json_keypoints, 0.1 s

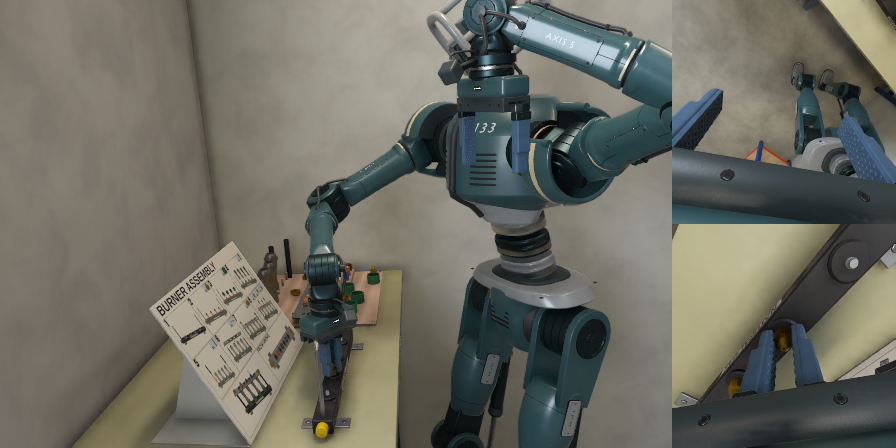R 455 -10 45, 0 0 -100, 92 38 0, 16. L 289 308 475, 1 0 -100, 0 -100 0, 110. Base. Camera 842 1045 615, -36 -90 -24, -92 39 -8
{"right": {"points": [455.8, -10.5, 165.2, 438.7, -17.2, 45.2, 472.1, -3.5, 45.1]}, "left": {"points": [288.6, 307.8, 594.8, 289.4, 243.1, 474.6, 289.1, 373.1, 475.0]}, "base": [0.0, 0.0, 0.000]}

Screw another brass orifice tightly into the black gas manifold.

{"right": {"points": [455.7, -11.0, 164.2, 444.5, -9.4, 44.3, 464.5, -11.0, 44.0]}, "left": {"points": [289.1, 307.5, 594.9, 289.9, 242.9, 474.7, 289.6, 372.9, 475.1]}}
